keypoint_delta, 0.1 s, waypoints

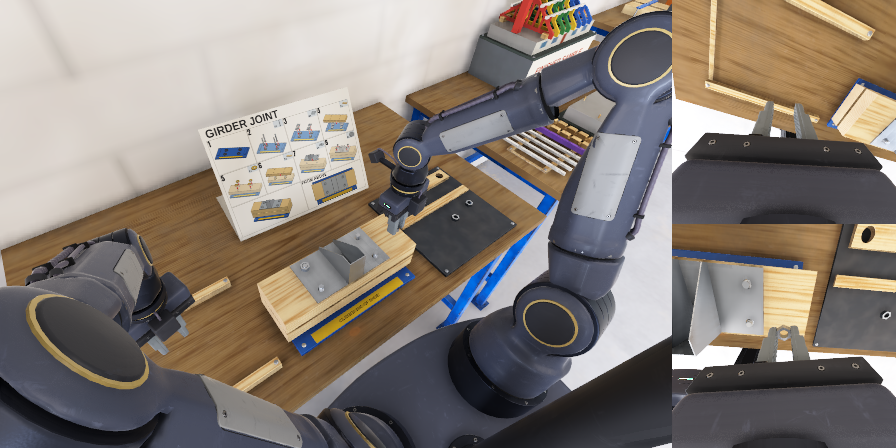R 156 610 522, 0 100 0, 69 0 72, 18. L -257 589 245, 0 100 0, 62 0 78, 29. Base. Camera 760, 3 76 65, 100 -3 0

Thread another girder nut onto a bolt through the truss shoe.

R461505460520501507483501489 L500500500499500500499500500 B500500500
